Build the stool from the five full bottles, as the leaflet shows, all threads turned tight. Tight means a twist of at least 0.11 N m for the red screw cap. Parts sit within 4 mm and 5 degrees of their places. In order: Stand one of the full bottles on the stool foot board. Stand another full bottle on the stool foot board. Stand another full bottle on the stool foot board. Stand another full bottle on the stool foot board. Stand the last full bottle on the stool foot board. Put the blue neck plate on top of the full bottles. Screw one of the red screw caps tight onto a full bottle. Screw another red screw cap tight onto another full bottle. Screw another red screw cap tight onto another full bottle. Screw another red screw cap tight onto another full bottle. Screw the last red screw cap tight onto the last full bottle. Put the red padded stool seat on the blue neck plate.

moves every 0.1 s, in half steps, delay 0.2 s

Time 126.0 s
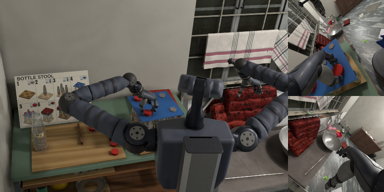C533 R661741643500600500591500542096t515488623i521606624m504606625r488607622l472604602e686691568 L525754608500600501403500478034t515481624i523431625m506432625r490457556l478458551e438713558

L498512500498602500500e540512570
L498512500498602500500t501473493i499512497m500510497e551502575
L498510498500602502500e557500574
L498510500500602502500e560504570
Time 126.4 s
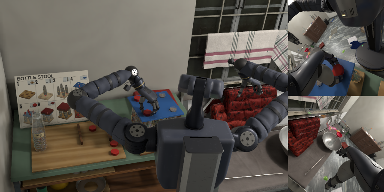C533 R661741643500600500591500542096t515488623i521606624m504606625r488607622l472604602e686691568 L525754607501600500414500551034t515481624i524431625m506432625r490457556l478458551e447715572

L498512500498602502500e565496565
L498512500500602502500e565492557
L498510500500600502500e560494548
L498510502500600502500e559468535
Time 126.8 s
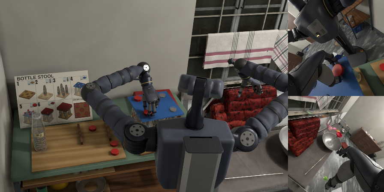C533 R661741643500600500591500542096t515488623i521606624m504606625r488607622l472604602e686691568 L525754607500600501473500596034t515480624i524431625m506432625r490457556l478458551e460713586

L498512502500602502500e558432519
L498510500500602502500e556414504
L498510502500598500500e552420495
L496510501500582500500e538440491
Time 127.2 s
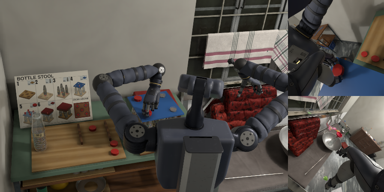C533 R661741643500600500591500542096t515488623i521606624m504606625r488607622l472604602e686691568 L525754607500600501546499589034t515480624i524431625m506432625r490457556l478458551e472701590

L496510501500562502500e523464494
L498510502498534502500e513484498
L498510502498512500500
hold
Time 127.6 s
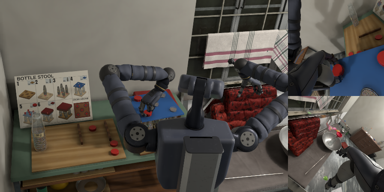C533 R661741643500600500591500542096t515488623i521606624m504606625r488607622l472604602e686691568 L524754607500600500581500559034t515480624i524431625m506432625r490457556l478458551e478691588

hold
L498506500t501485497i499507498m500506498
L498502500t500499500i500501500m500501500
L498500500500498500500t500501500i500499500m500499500
L500496500500494500500t500502500i500497500m500497500
L502496502500476500500t500502500i500496500m500496500
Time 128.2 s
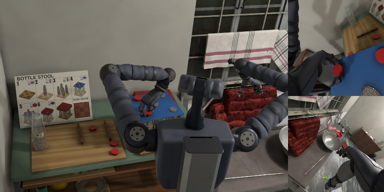C533 R661742643500600500591500542096t515488623i521606624m504606625r488607622l472604602e686691568 L524754607500600500581500558037t515483624i524431625m506431625r490457556l478458551e478691588

L502498502500456500500t500505500i500492500m500491500r500501502l500501501
L500500500500428500500t500506500i500491500m500491500r500502504l500501504e487500494
L500500500500404500500t500503500m500493500r500503505l500501503
L500498500500394498500r500501506l501501505e463502479
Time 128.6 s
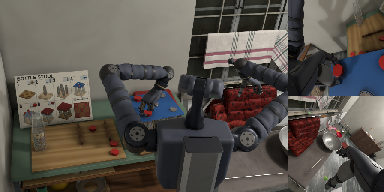C533 R661741643500600500591500542096t515488623i521606624m504606625r488607622l472604602e686691567 L525754607500600500565500576048t515486625i524424625m506424625r490458557l478459552e477691588

L500500500500394498500i499499500m501499500l500500503
L500500500500394500500r500500504l500500503
L500500500500394500500e424536461
L500500500500394498500r500500502e413552453
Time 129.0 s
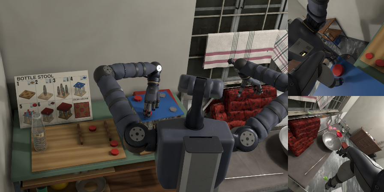C533 R661742644500600500591500542096t515488623i521606624m504606625r488607622l472604602e686692567 L525754607500600500490500600054t515488624i524419625m506419625r490459563l478460557e467693582

L498500500502392498500m500499500r500500501l500500501
L498500500502392500500
L500498498500394500500e441502422
L500498498500394498500l501501501e446508421
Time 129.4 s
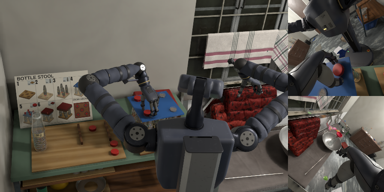C533 R660741644500600499591500543096t515488623i521606624m504606625r488607622l472604602e686691568 L525754608499600500421499561054t515488624i523419625m507419625r490460566l478460558e450700570

L500500500502394498500
L500500500502402500500
L500498500502410500500
L500498500502418500500e497464453
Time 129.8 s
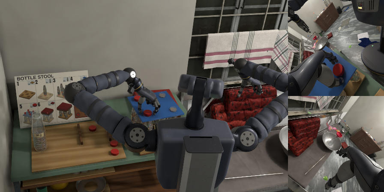C533 R661741643500600500591500542096t515488623i521606624m504606625r488607622l472604602e686691568 L525754608500600499401500485055t515488624i523419625m507418625r490460566l479461559e441700555

L502498498502424500500
L502500498500428500500e514458480
L500500500500428500500e512476500
L498500500500424500500e512490521
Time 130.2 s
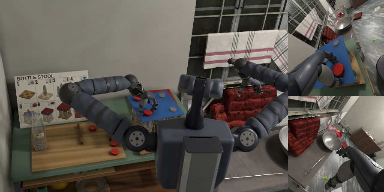C533 R661742643500600500591500542096t515488623i521606624m504606625r488607622l472604602e686691568 L525753608500600500427500431055t515488624i523419625m507418625r490460566l479461559e442692547

L498500502500422500500e517494538
L500500502500414500500e532488557
L502500500500404500500
L502500500500398500500
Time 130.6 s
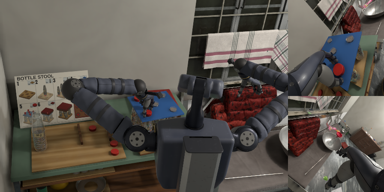C533 R661741643500600500591500542096t515488623i521606624m504606625r488607622l472604602e686691568 L524754608500600499477499403055t515488624i523419625m507418625r490460566l479461559e446689555

L502500500500394502500
L500500498500392502500e611438559
L498500498500392502500
L498500498498406502500
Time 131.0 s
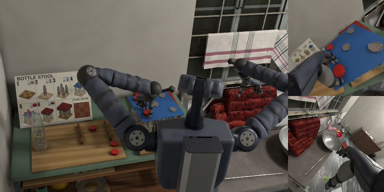C533 R661741643500600500591500542096t515488623i521606624m504606625r488607622l472604602e686691568 L524754608501600500551500414055t515488624i523419625m507418625r490460566l479461559e466676568

L500502498498428502500e565480522
L500502498498456500500e546480506
L500498498500482500500
hold
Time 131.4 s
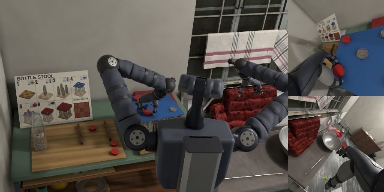C533 R661742644500600499591500542096t515488623i521606624m504606625r488607622l472604602e686691568 L524754608500600500592500461055t515488624i523419625m507418625r490460566l479461559e481671573

L498500500
hold
hold
Lt500495500i500505500m500505500
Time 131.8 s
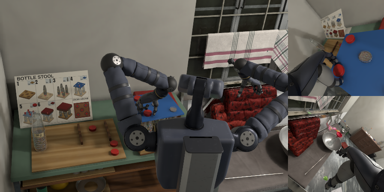C533 R661741643500600500591500542096t515488623i521606624m504606625r488607622l472604602e686691568 L524753607500600500594500465055t515488624i523419625m507418625r490460566l479461559e481671573

L502500500
Lt500495500m500505500
Lt500496500i500504501m500504501
Lt500496500i500504501m500504501
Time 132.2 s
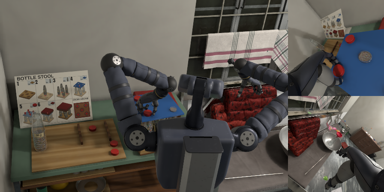C533 R661741643500600500591500542096t515488623i521606624m504606625r488607622l472604602e686691568 L525753608500600500593500464046t515484625i523424625m507423625r490460566l479461559e481671573

Lt500496500i500505500m500505500
Lt500501500i500506500m500506500
L500502500500502500500i500506500m500506500
L500504500500520500500t501491499i500503499m500503499
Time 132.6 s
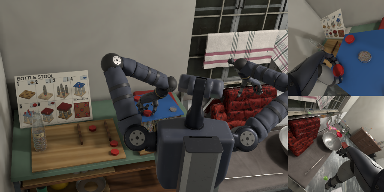C533 R661742643500600500591500542096t515488623i521606624m504606625r488607622l472604602e686691568 L525753608500600500593500464039t515482625i523428626m507428626r490460566l479461559e481671573

L500508500498544500500t502476495i499507498m499507497r500500498l500500498
L500508500498570500500t503464489i499512496m499512495r500500497
L498508500500590498500t503465488i498516495m499515494r500500497l501500497e425524464
L498510500500598498500t503466489i498518495m500517494r500500497
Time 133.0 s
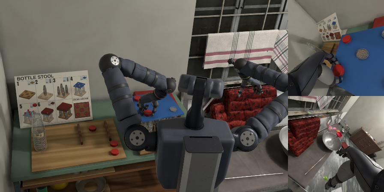C533 R661742643500600500591500542096t515488623i521606624m504606625r488607622l472604602e686691568 L525754608500600500583500444035t515480624i524430625m506430625r490460565l479461558e475673571

L498510498500600500500t502466489r500500497l501499498
L498510500500600500500r500500497l500500498e398568446
L500510500498600500500r500500497l500500498e407576444
L500510500498596500500e420578449
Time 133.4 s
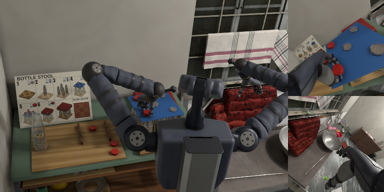C533 R661741643500600500591500542096t515488623i521606624m504606625r488607622l472604602e686691567 L525754608500600500524500403034t515479624i524431625m506430625r490460561l479460555e454683560

L498512500498590500500r500499497l500499498e439572458
L498512500500586500500e455562467
L500514500498582498500e468562486
L500514502498582498500r499499499l500499498e475574505
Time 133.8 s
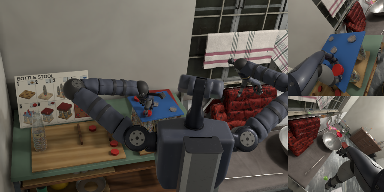C533 R661741643500600500591500542096t515488623i521606624m504606625r488607622l472604602e686692567 L525755608499600500455500411034t515479624i524431625m506430625r490460558l479460553e441697551

L498516502498584500500e483578523
L498518502498586500500e495570536
L498518502498592500500r500498499
L498520500498598502500
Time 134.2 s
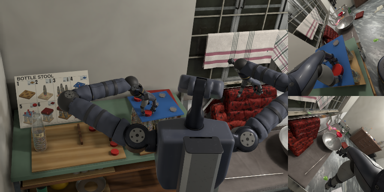C533 R661741643500600500591500542096t515488623i521606624m504606625r488607622l472604602e686691567 L525755608500600501411500454033t515479624i524431625m506430625r490459557l478459551e437711555

L500522500498602502500
L500522502496602501500e543512575
L500524502496602501500e551506577
L500524502498602502500e557506576
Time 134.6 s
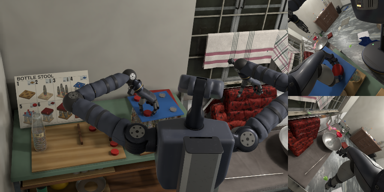C533 R661741643500600500591500542096t515488623i521606624m504606625r488607622l472604602e686691568 L525755607500600502403500525033t515479624i524431625m506430625r490457556l478459551e444715568

L500524500498602502500e562508573
L500524500498602502500e565496565
L500524502498602502500e566496559
L500524502498602502500e560502550
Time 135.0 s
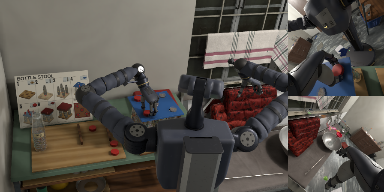C533 R661741643500600500591500542096t515488623i521606624m504606625r488607622l472604602e686691568 L525755607501600501447499585034t517480624i524432625m506431625r490457556l478459551e457714583

L500524502500602502500e560474538
L498524502500602502500t498464488e561436522
L495524503498602502500e561420509
L495524505498600502500e555426500
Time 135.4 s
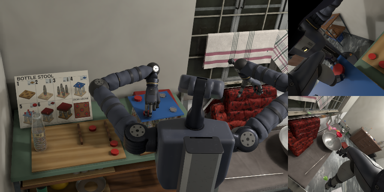C533 R661741643500600500591500542096t515488623i521606624m504606625r488607622l472604602e686691568 L525755607501600501519499598032t528479624i522430625m505434624r490457556l478459551e470705590

L495524507498586502500t485468490e536460501
L494524509500564500500e520484502
L494524509500538498500e508492499
L496524509500518498500
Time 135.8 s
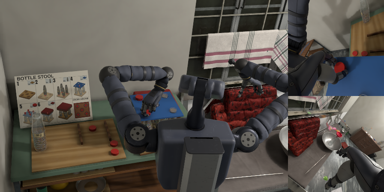C533 R661741643500600500591500542096t515488623i521606624m504606625r488607622l472604602e686691567 L525755606499600499574501567024t542474621i520430624m505440623r490457556l478459551e478693589

hold
hold
hold
L496514509t488478494i501513497m500503498
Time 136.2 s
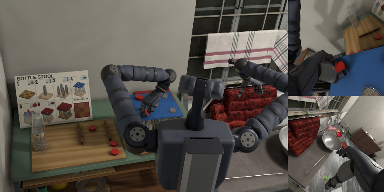C533 R661741643500600500591500542096t515488623i521606624m504606625r488607622l472604602e686692568 L525755606498600499580502560022t543473621i520430624m505441622r490457556l478459551e479692589

L496506509t495494500i501504500m500501500
L497500507t500501500i500499500m500499500
L499490506t500503500i500498500m500498500
L499466504t500504500i500498500m500496500e498476487
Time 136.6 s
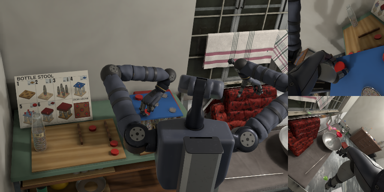C533 R661741643500600500591500542096t515488623i521606624m504606625r488607622l472604602e686692567 L525755607499600499581502559024t544473621i519428625m505441623r490457556l478459551e479692589

L500448502502502498500t498505500i500497500m500494500e504456476
L500462500t486514503i502487501m501479502r500501502l501502503e506466481
L500488498t485519503i503482501m501476502r500502506l500502505
Lt481514502i503488500r500501504l500501504
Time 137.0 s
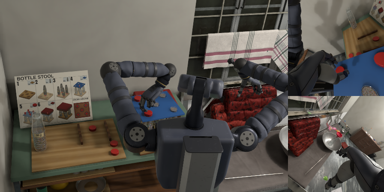C533 R661741643500600500591500542096t515488623i521606624m504606625r488607622l472604602e686691568 L525747607500600500581500558040t540481622i519421625m505431624r490457556l478459551e479686586

Lt487507501i502497500r500501506l500500505
L500500500t489502500i502502499m501497500r500501505
Lt493500500i501502500r500502503l501500503
Lr500500502
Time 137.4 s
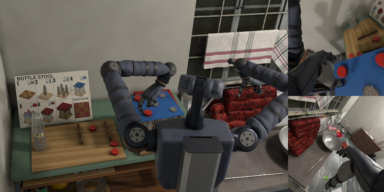C533 R661741644500600500591500542096t515488623i521606624m504606625r488607622l472604602e686691567 L525747607500600500581500558068t520495624i523411625m506413625r490459564l478461558e479686585

L500500498t498500500r500500501
Ll500500501
hold
hold
B504500502
